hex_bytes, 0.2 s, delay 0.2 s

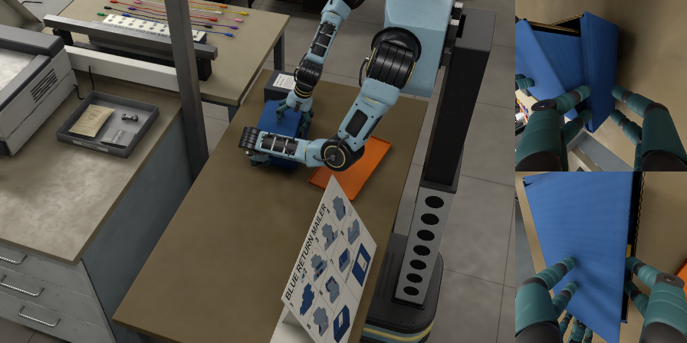R 65 1383 1547, -25 97 7, 93 25 -26, 62, tips 19 -40 131, 19 38 132, -19 38 132, -19 -40 132. L -30 1415 1429, 16 81 56, -23 58 -78, 25, tips 19 21 131, 19 -21 131, -19 -20 131, -19 21 131. Base. Camera 1491, -3 72 69, 100 4 0

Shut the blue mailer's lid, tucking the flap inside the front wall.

80581E7F97FD7F87E04D77FB7F180080081C802800825801800800800800800800800800800CAC800800800800800800800800800800800800800800800
